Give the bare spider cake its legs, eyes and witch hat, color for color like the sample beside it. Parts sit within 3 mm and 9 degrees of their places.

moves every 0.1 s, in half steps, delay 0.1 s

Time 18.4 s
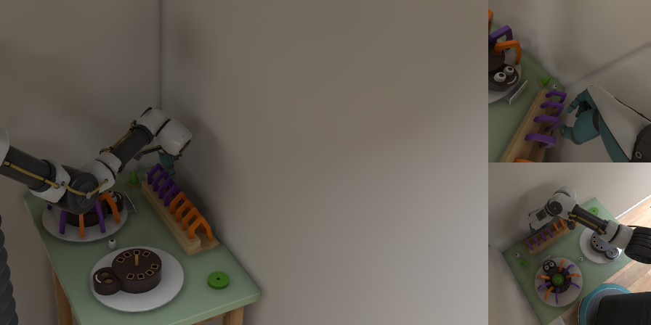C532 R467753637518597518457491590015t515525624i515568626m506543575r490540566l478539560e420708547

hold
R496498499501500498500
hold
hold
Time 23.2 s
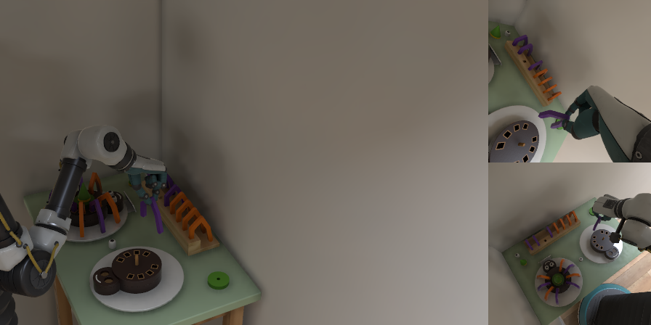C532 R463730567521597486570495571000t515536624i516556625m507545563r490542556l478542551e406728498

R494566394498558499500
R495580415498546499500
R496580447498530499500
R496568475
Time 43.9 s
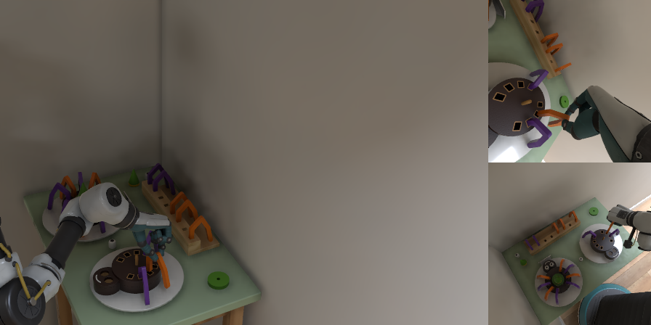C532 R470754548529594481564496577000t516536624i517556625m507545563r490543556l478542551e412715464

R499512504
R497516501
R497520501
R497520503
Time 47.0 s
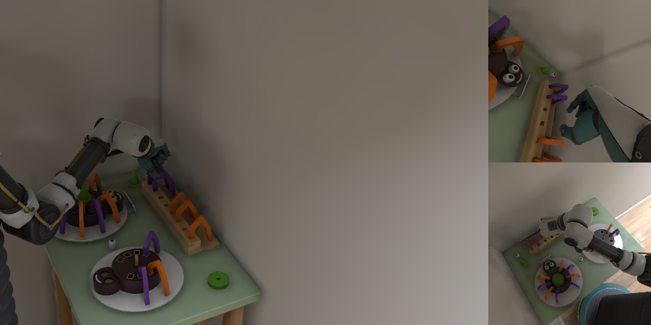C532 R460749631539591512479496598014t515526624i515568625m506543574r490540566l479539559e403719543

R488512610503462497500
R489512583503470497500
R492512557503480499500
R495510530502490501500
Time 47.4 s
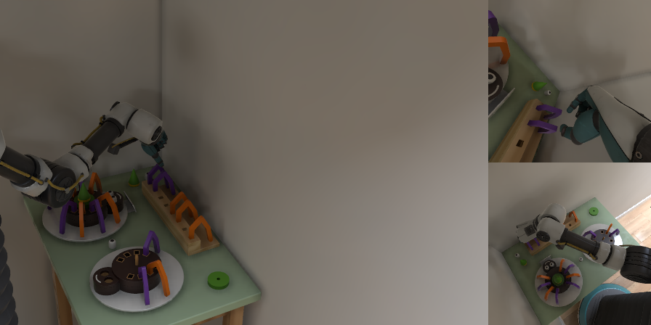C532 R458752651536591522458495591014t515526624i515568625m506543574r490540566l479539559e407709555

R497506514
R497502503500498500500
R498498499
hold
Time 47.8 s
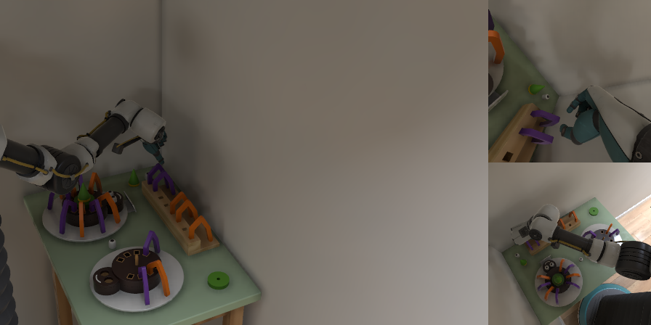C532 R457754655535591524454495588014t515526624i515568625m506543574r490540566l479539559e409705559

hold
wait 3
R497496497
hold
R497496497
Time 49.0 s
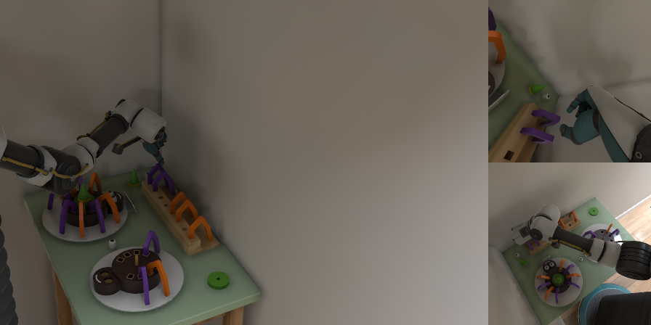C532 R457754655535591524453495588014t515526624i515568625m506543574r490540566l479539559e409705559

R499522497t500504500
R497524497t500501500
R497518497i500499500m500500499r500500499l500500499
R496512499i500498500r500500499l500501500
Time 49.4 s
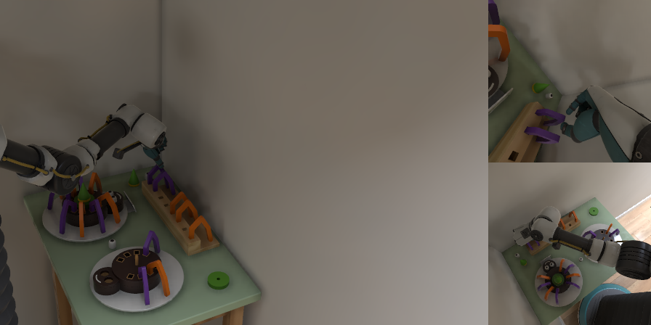C532 R457759654535591524453495588008t515530624i515563625m506543574r490540566l479539559e409705558

R498504499l500500499
Rt500501500i500501500m500500501r500500501l500500501
Ri500501500
hold
hold
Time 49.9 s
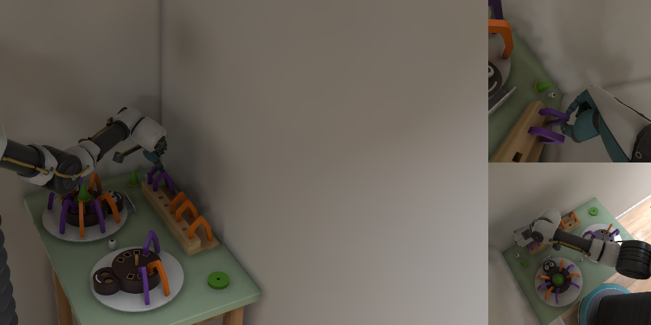C532 R458760654535591524453495588007t515531624i516563626m506543574r490540566l478539560e409705559

R496498499t499504500i500495500
hold
Rt500504500i501494500
Rt500504500i501494500
Rt500504500i500494500
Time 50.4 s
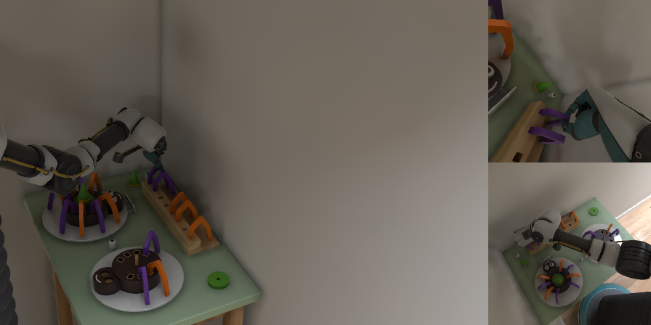C532 R457760654535591524453495588001t515534624i516558626m506543574r490540566l478539560e409705559

R498494499t500502499i500496498
R498478499t501507497i501492496m500500498r500500498l501500498
R499456497501500498500t502512496i502489495m500500497r500500497l501500497
R498422493i502490496m500500497
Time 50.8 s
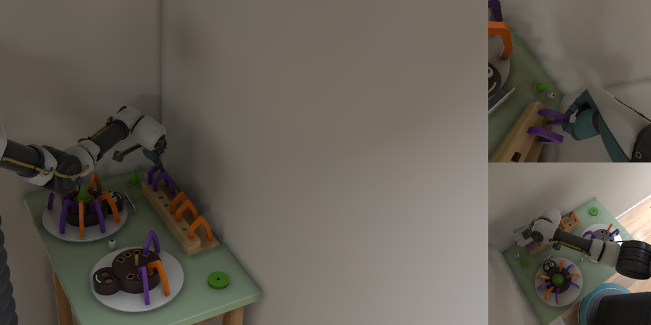C532 R458758655535591524453495588000t515535624i516555625m506543573r490540565l479539559e409705559

R499398485500502500500m500500497r500500497l501500497
R504388459500508500500m500500497r500500497
R509396429500512500500m500500497r500500497l500500498
R513422398498518499500t501510497m500500497r500500497l500500498
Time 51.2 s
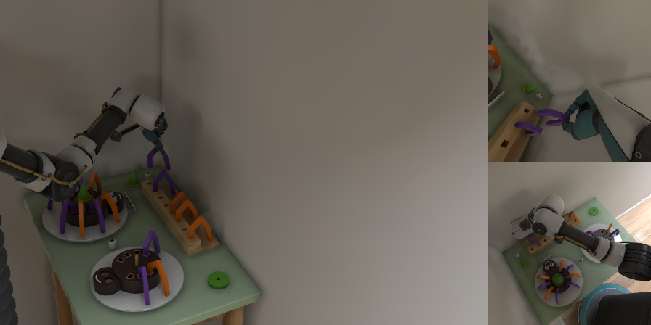C532 R458739649536590523456495590000t515536624i517556625m506543570r490540561l479539556e408708556

R515444382499522502500
R517470370499524502500m500500497r500501497l500501498
R519482366499524502500
R519494366497524501500m500500497l500501498
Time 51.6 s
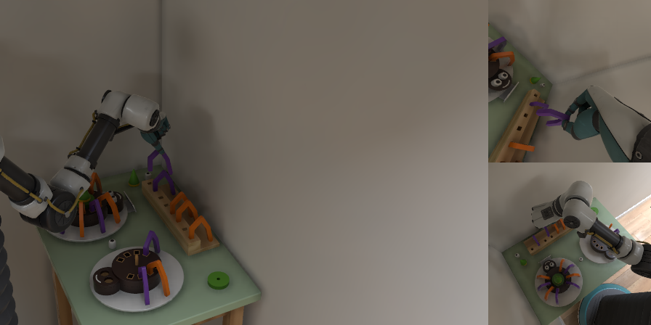C532 R462729626539590518470494595000t515536624i517556625m506544566r491540558l479540553e409718541

R519502366497524501500r499501498
R519510366497526501500
R520514367500526500500m500501498r499501499l500501499
R518520368500524500500
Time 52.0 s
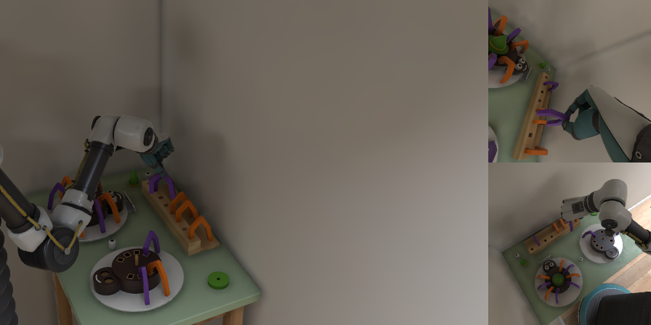C532 R466730599541591510486495599000t515536624i517556625m506544564r490541556l479541552e416724515

R517526370500524500500
R516532380497522501500r500502499
R516538391497520501500
R513550405500518500500
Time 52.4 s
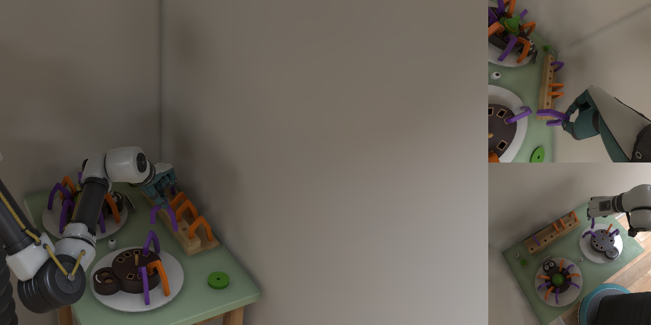C532 R471736573542591504502495600000t515536624i517556625m506545563r490543556l478541551e428713478

R508560418500516500500
R506564443
R503558467499506502500
R502542488500504500500
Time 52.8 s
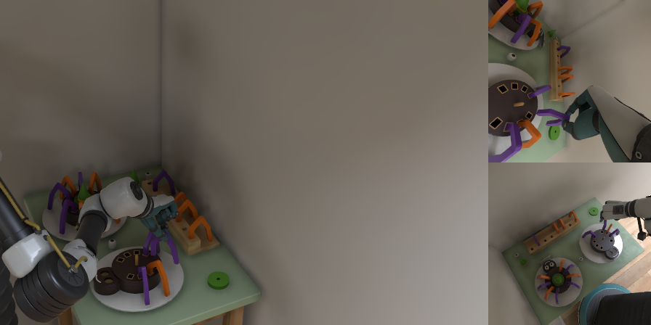C532 R473748558541591500511495599000t515536624i517556625m506545563r490543555l478541551e434695458

R499526497
R499512504
hold
hold
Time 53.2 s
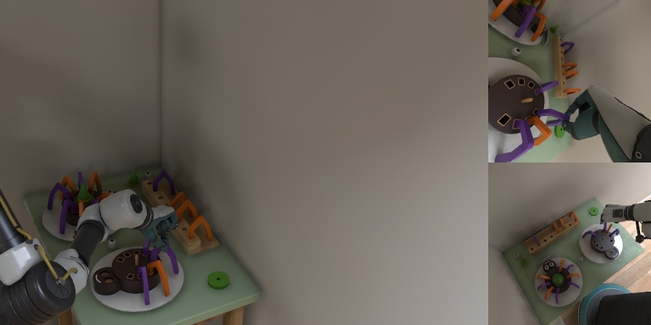C532 R473753557541591500512495599000t515536624i517556625m506545563r490543555l478541551e428701458

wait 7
Rt502511497
R501498504
hold
hold
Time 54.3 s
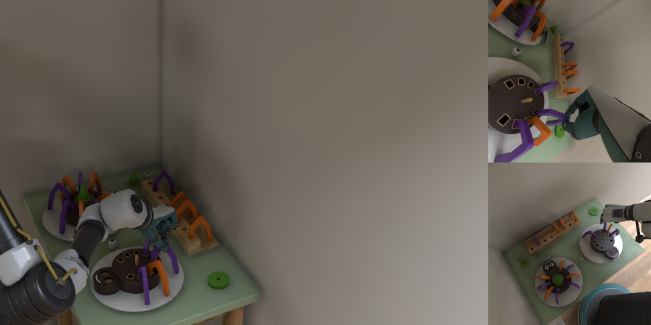C532 R473753557541591500512495599000t515536624i517556625m506545563r490543555l478541551e428702458

hold
R501502504498502499500
R502506507498506499500
R500510506
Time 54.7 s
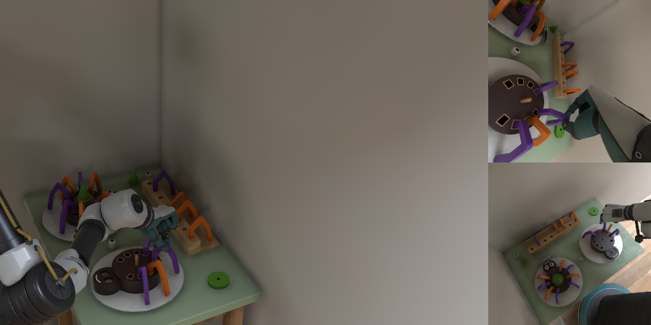C532 R473754558541591499513495599000t515536624i517556625m506545563r490543555l478541551e427702459

R498512506
R497516503
R497520503
R497520501
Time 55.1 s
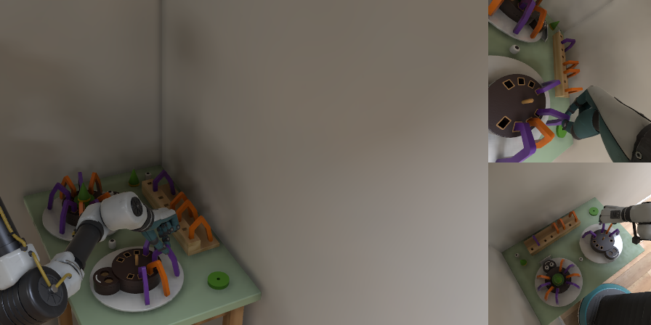C532 R473756558542591498515496599000t515536624i517556625m506545563r490543555l478541551e423707461

R497518501
hold
hold
R500504500
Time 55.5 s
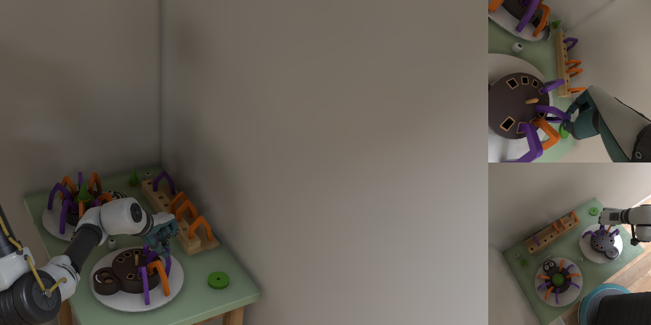C532 R473759558542591498515495599000t514536624i517556625m506545563r490543555l478541551e420710462

hold
hold
R500494500
R500484500
R499472502
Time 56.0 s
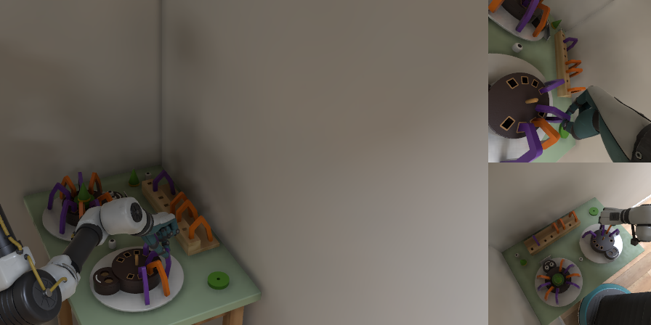C532 R473759558542591498515495599000t515536624i517556625m506545563r490543555l478541551e420710462

R499466504
R497472503
R497482501
hold
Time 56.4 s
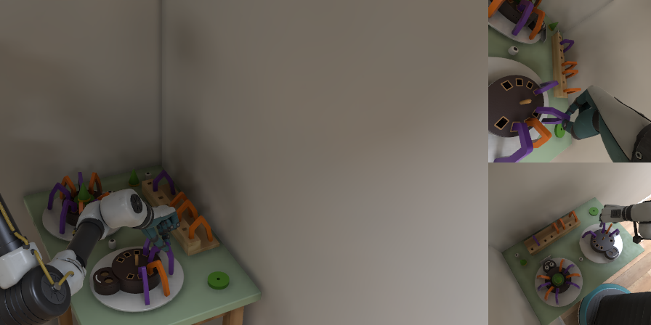C532 R473754558542591498515495599000t515536624i517556625m506545563r490543555l478541551e425705460

hold
hold
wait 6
R497500503499498491500
R493500502496498482500
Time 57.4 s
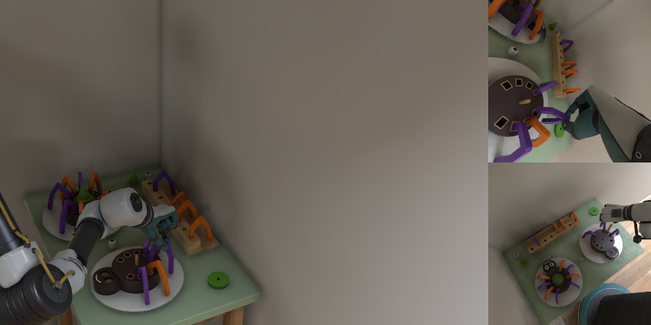C532 R473753558543590498514495599000t515536624i517556625m506545563r490543555l478541551e425705460

R491502501496498475500t503511496i501490497
R490500503497498473500
R493502502497498480500
R497500503498498489500
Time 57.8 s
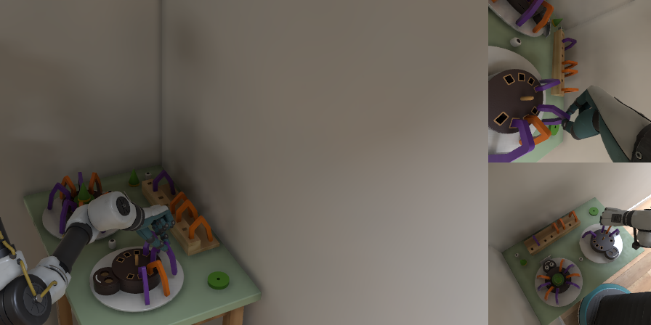C532 R472754558557582497512496599000t517537624i516557626m506545563r490543555l478541551e413714462

hold
R499498502501500498500t501509497i502489496
hold
hold
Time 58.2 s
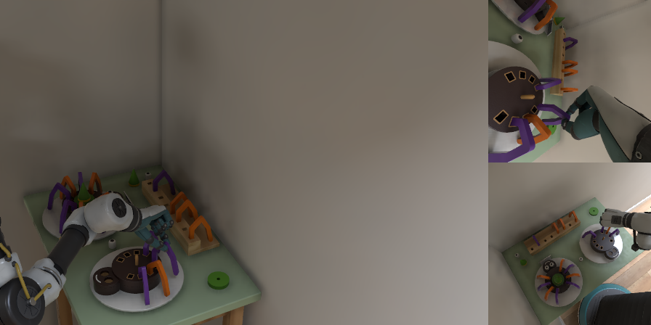C532 R473754558559581497512495599000t517536624i516556626m506545563r490543555l478541551e412714462

hold
hold
Rt500510497
hold
hold
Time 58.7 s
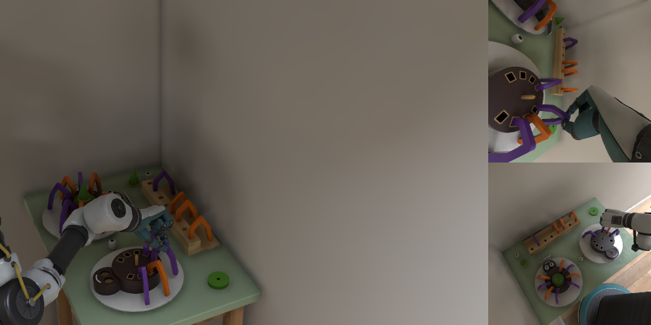C532 R472754558559581497512495599000t516536624i516556626m506545563r490543555l478541551e412714462

R502502501500484494500
R504506501502470490500
R503510499501476492500
R500514500501490496500
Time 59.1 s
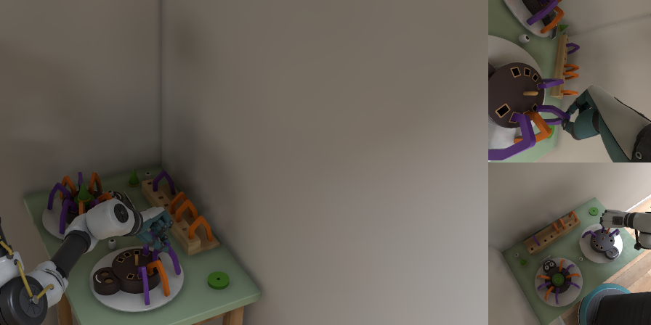C532 R473755558562578505499495600000t516536624i516556626m506545563r490543555l478541551e415711459

R499518504
R496520505
R497520503
R497518501
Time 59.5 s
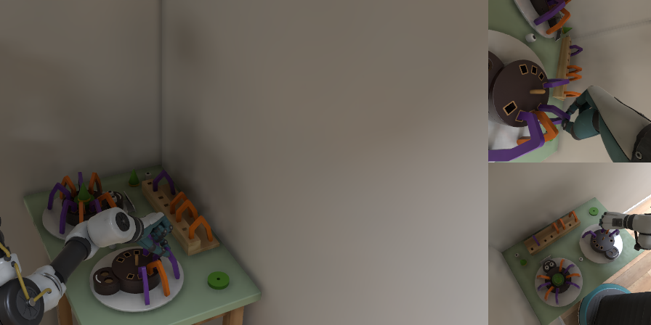C532 R473759558563578506497494600000t516536624i516556626m506545562r490543555l478541551e413712459

R499510502
hold
R499500502
hold
hold
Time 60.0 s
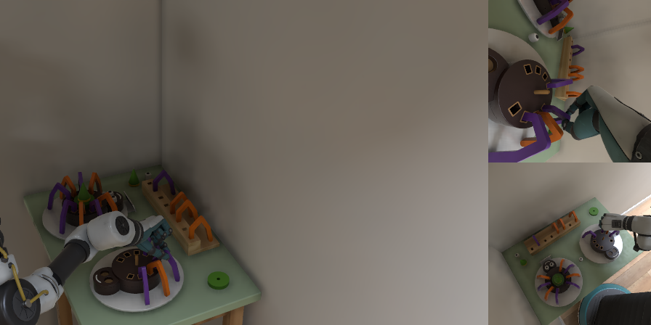C532 R473761558563578506497494600000t516536624i516556626m506545563r490543555l478541551e411713460

R499490502
R499480502
R499468504
R499466504
R499472504
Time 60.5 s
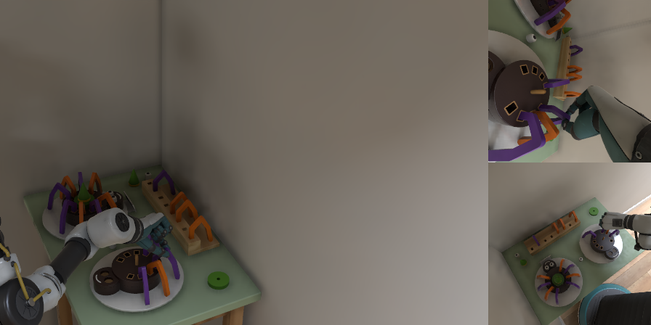C532 R473758558563578506498494600000t516536624i516556626m506545563r490543555l478541551e414711459

R499484502
R499492502
Rt500510497
hold
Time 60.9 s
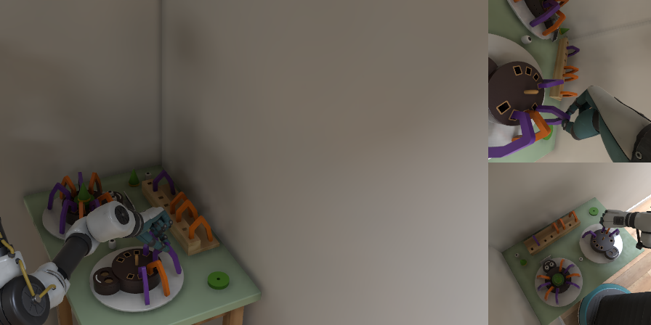C532 R473754558563578506498494600000t516536624i516556626m506545563r490543555l478541551e416709457

R499498504
hold
hold
hold
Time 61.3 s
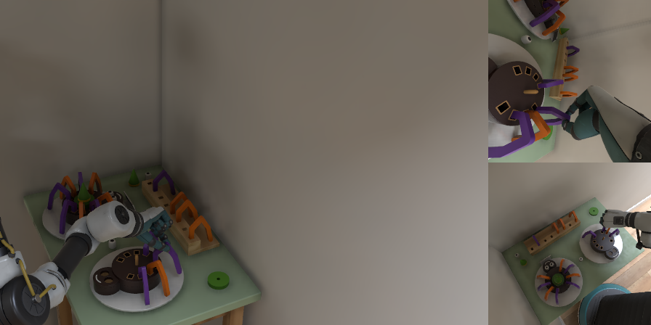C532 R473754558563578506498494600000t515536624i516556626m506545563r490543555l478541551e416709458

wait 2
R501480509500498500500
R504462518500494500500
R512440543500486500500
R519430564499478502500
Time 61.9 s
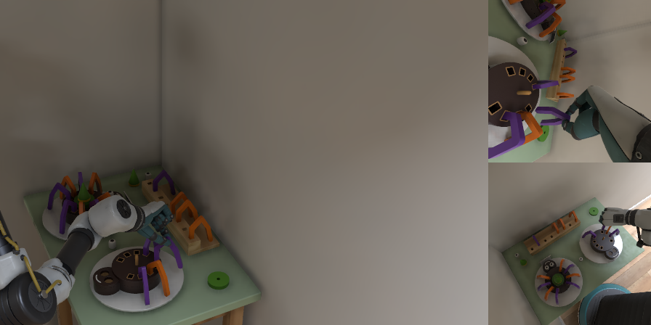C532 R474748561562578509493494600000t515536624i516556626m506545563r490543555l478541551e423706458

R528424587499470502500
R532432599499466504500
R534448606501464504500
R530466605501464504500
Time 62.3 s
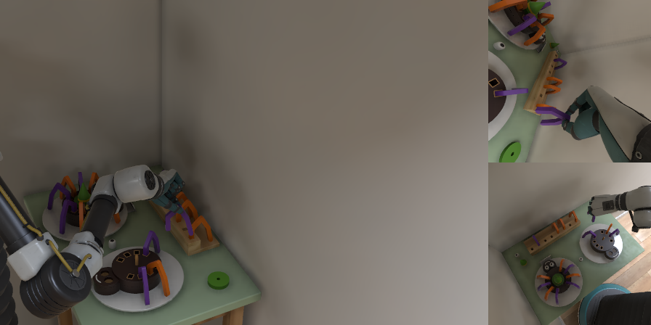C532 R480736577558579520475494597000t515536624i516556626m506545562r490543555l478541551e433704467

R531496603501464504500
R527524595501466503500
R521560578501472503500
R513580553500480500500
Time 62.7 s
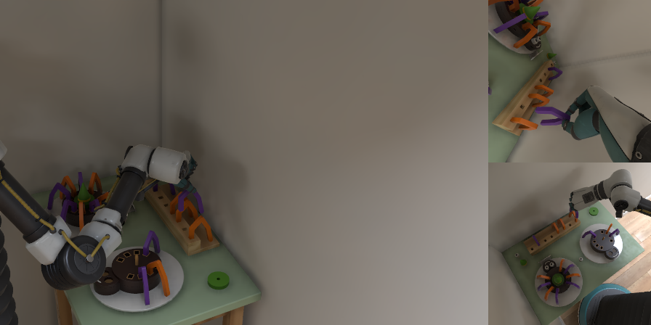C532 R486738597550580533453493588000t515536624i516556626m506545562r490543555l478541551e435712491

R505580527500488500500
R500562511
R499536502
R498518499
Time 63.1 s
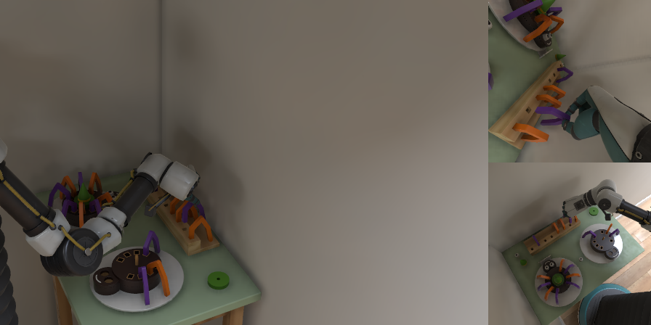C532 R487753603547580537447493584000t515536624i516556626m506545563r490543555l478541551e430717503

R496506499
hold
hold
hold
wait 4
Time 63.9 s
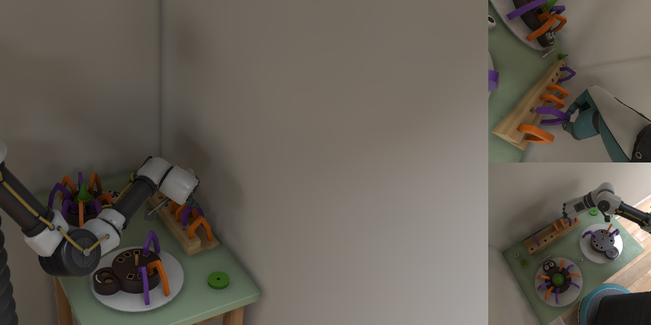C532 R487754603547580537447493585000t515536624i516556626m506545562r490543555l478541551e429717504

hold
hold
R498496499
hold
R496494499
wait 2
R498498499
hold
R498498499503500499500
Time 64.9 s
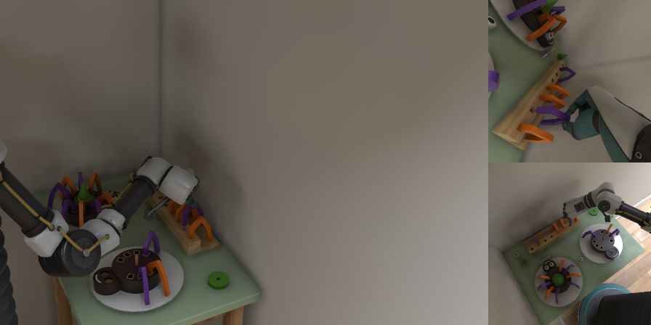C532 R487754603547580537447493585000t515536624i516556626m506545563r490543555l478541551e430717503

R500500500505502498500
R500504500505504498500
R497508501
R496512501
